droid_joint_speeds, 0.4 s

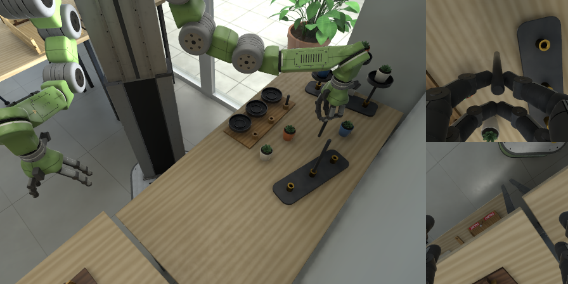R joints 9 -39 74 81 113 156 14, 387 -246 241, 0 0 -100, 0 100 0, 126, tips 18 -74 147, 18 74 147, -18 74 147, -18 -74 147. L joints 65 14 46 41 135 127 -105, 295 657 192, -1 -1 -100, 100 8 -1, 7, tips 18 11 147, 18 -11 147, -18 -5 146, -18 6 146. Torso joints 834. Base. Camera 879 108 930, -60 13 -79, 23 97 -2

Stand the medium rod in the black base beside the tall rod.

[0.01, 0.00, 0.00, 0.00, 0.00, 0.00, -0.01, 0.00, 0.000, 0.000, 0.000, 0.000, 0.000, 0.000, 0.000, 0.000, 0.000, 0.000, 0.000, 0.000, -0.07, 0.33, -0.27, -0.17, 0.11, -0.18, 0.17, 1.00, 0.000, 0.000, 0.000, 0.000, 0.000, 0.000, 0.000, 0.000, 0.000, 0.000, 0.000, 0.000, 0.000, 0.000, 0.000, 0.000]
